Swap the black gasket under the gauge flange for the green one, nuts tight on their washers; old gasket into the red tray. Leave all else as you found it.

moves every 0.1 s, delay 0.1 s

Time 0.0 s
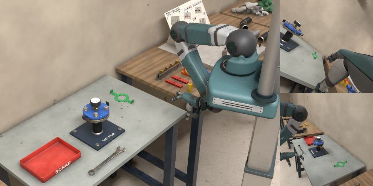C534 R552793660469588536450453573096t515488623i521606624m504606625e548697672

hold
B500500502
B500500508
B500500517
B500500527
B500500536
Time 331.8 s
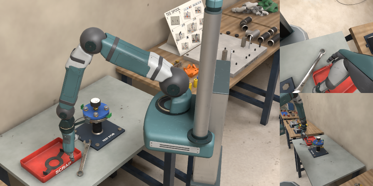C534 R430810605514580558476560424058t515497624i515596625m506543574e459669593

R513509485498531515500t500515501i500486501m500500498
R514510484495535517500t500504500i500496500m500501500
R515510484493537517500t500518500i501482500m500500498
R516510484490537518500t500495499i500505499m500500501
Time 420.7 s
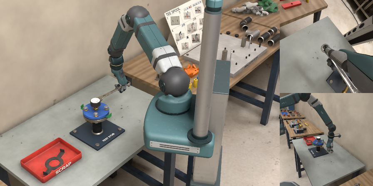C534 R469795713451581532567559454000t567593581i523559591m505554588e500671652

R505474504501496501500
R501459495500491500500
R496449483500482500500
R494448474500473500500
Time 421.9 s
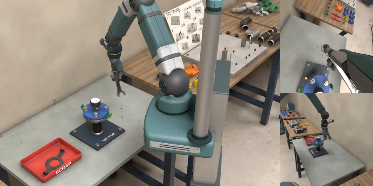C534 R462769685446580473571560536000t567594581i523559591m505554588e504646633

R488499464499459500500
R487499464499459500500
R487500464500458500500
R487500463500458500500
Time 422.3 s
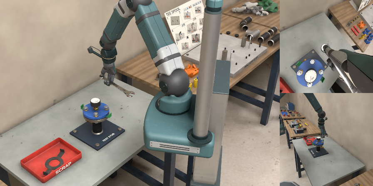C534 R458769669470580448540560569000t567594581i523559591m505554588e501643628

R487499463500458500500
R487499463499458500500
R486499463499457500500
R486499462499457500500
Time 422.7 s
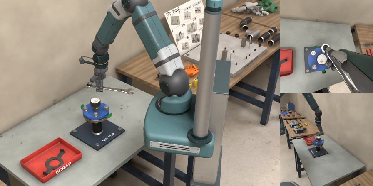C534 R454769653505580440493560580000t567594581i523559591m505554588e496642622

R487499462500456500500
R487499462500456500500
R488500461500456500500
R488500461500456500500
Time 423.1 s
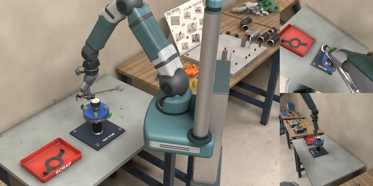C534 R449769638539580454448560561000t567594581i523559591m505554588e492641614

R489501461500456500500
R489503461500456500500
R490510460500455500500
R491520461500456500500
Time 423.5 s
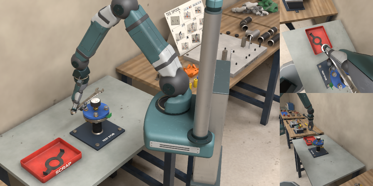C534 R446769624559580486422560519000t567594581i523559591m505554588e487640606

R493538465500461500500
R494553472500468500500
R496564480500477500500
R497567486500484501500
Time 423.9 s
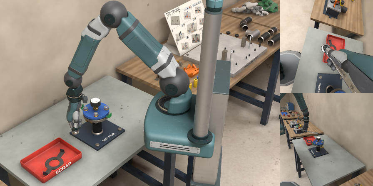C534 R442783611558580519425561474000t567594581i523559591m505554588e476648600

R498565490500489501500
R499559492500491501500
R499545494500493501500
R499530495500495502500
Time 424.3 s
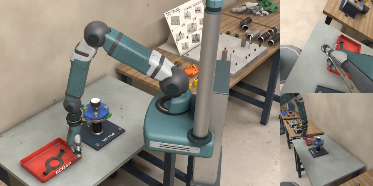C534 R441809606553579530431561460000t567594581i523559591m505554588e461667599

R500515498500497502500
hold
R500500500
hold
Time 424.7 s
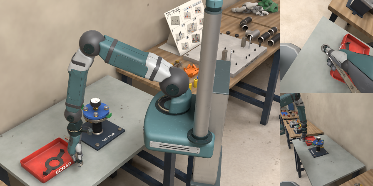C534 R441818605551580532433560457000t567594581i523559591m505554588e457674599

hold
hold
R500507499
R499515497
R499518497
